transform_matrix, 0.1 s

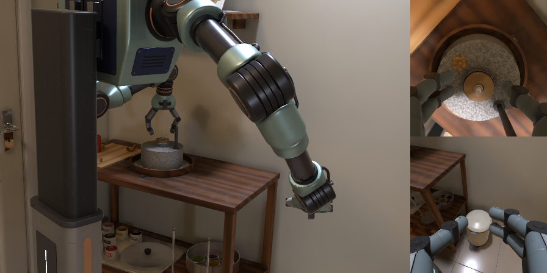R 356 -411 988, 72 51 -47, 61 -79 7, 27, tips 0 -22 145, 12 21 147, -12 21 146. L 485 355 1006, 9 15 -98, 87 -49 0, 62, tips 0 40 146, 12 -39 147, -12 -40 147. Base. Camera -711 -1111 1490, 67 69 -26, 72 -69 5
right matrix: 0.333 0.611 0.719 0.356 0.340 -0.788 0.513 -0.411 0.880 0.074 -0.470 0.988; gripper: 0.027; thumb: 0.000 -0.022 0.145; index: 0.012 0.021 0.147; middle: -0.012 0.021 0.146
left matrix: 0.486 0.870 0.086 0.485 0.856 -0.494 0.154 0.355 0.177 -0.002 -0.984 1.006; gripper: 0.062; thumb: 0.000 0.040 0.146; index: 0.012 -0.039 0.147; middle: -0.012 -0.040 0.147
base: 0.000 0.000 0.000

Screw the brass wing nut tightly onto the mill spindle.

right matrix: 0.333 0.611 0.718 0.355 0.339 -0.788 0.513 -0.412 0.880 0.073 -0.470 0.988; thumb: 0.000 -0.022 0.146; index: 0.012 0.021 0.146; middle: -0.012 0.022 0.146
left matrix: 0.550 0.828 0.107 0.483 0.807 -0.560 0.186 0.369 0.213 -0.016 -0.977 1.003; gripper: 0.051; thumb: 0.000 0.032 0.146; index: 0.012 -0.031 0.147; middle: -0.012 -0.032 0.147
